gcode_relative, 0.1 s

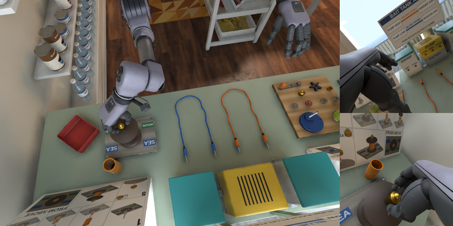R 519 -327 149, 0 1 -100, 37 -93 -1, 29, tips 15 25 124, 22 69 125, 5 69 125, -11 40 66, -27 38 59. L 395 265 267, 38 -9 -92, -92 -2 -38, 96, tips 15 12 123, 26 -105 124, 5 -106 125, -16 -106 122, -40 -102 103. Base. Camera 779 -176 740, -42 5 -91, 19 98 -4

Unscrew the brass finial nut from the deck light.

T1 G91 G1 X0.2 Y0.4 Z0.4 A-0.2 B-0.1 C-12.4 S25.1
T1 M100 (thumb) 0.2 2.5 0.0
T1 M100 (index) 0.0 -4.0 0.0
T1 M100 (middle) 0.0 -3.0 0.0
